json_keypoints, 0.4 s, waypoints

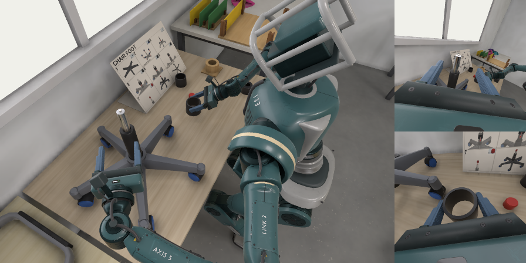R 436 -114 109, 78 37 -51, 43 -90 0, 71. L 381 384 419, 62 -79 -3, -79 -62 0, 78. Base. Camera 39 607 955, 28 -54 -79, -89 -46 0
{"right": {"points": [342.8, -159.0, 169.6, 416.4, -73.2, 108.8, 455.8, -155.5, 108.6]}, "left": {"points": [306.7, 478.5, 422.7, 342.3, 354.0, 419.0, 419.1, 414.3, 419.2]}, "base": [0.0, 0.0, 0.000]}

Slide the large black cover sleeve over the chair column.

{"right": {"points": [362.0, -83.9, 296.9, 427.0, 5.6, 234.8, 470.6, -63.6, 234.7]}, "left": {"points": [306.8, 478.4, 422.7, 342.4, 353.9, 419.0, 419.3, 414.1, 419.2]}}
